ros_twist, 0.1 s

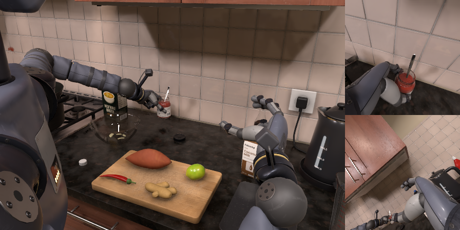R 506 -11 303, -21 98 1, 91 19 37, 76, tips 15 1 124, 24 92 125, 6 92 125, -10 40 66, -22 39 60. L 512 625 75, 69 -15 -71, -21 -98 1, 52, tips 14 -14 124, 24 -80 125, 7 -81 125, -10 -41 58, -21 -40 52. Camera 196 -504 541, 28 88 -39, 95 -30 0

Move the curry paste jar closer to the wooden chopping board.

right_twist: {linear: {x: 0.033, y: 0.173, z: -0.122}, angular: {x: -0.42, y: 0.11, z: 0.04}}
right_gripper: {position: 0.076}
right_thumb: {thumb_x: 0.000, thumb_y: 0.000, thumb_z: 0.000}
right_index: {index_x: 0.000, index_y: 0.000, index_z: 0.000}
right_middle: {middle_x: 0.000, middle_y: 0.000, middle_z: 0.000}
right_ring: {ring_x: 0.000, ring_y: 0.000, ring_z: 0.000}
right_little: {little_x: 0.000, little_y: 0.000, little_z: 0.000}
left_twist: {linear: {x: 0.025, y: -0.234, z: 0.014}, angular: {x: -0.11, y: 0.05, z: -0.58}}
left_gripper: {position: 0.037}
left_thumb: {thumb_x: 0.000, thumb_y: 0.000, thumb_z: 0.000}
left_index: {index_x: 0.000, index_y: 0.000, index_z: 0.000}
left_middle: {middle_x: 0.000, middle_y: 0.000, middle_z: 0.000}
left_ring: {ring_x: -0.009, ring_y: -0.007, ring_z: -0.003}
left_little: {little_x: 0.000, little_y: 0.000, little_z: 0.000}
